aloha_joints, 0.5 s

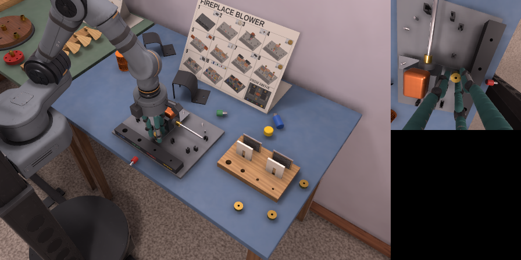R joints -15 80 28 120 -9 37 138, 345 -247 42, 0 1 -100, -54 -84 0, 30. Torso joints 683. Base. Camera -144 -841 940, 49 43 -76, 62 -78 -3
[-0.264, 1.404, 0.492, 2.100, -0.160, 0.643, 2.406, 0.24, 0.683, 0.000, 0.000, 0.000]

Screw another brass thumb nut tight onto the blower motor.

[-0.209, 1.342, 0.313, 2.044, -0.240, 0.920, 2.336, 0.23, 0.683, 0.000, 0.000, 0.000]
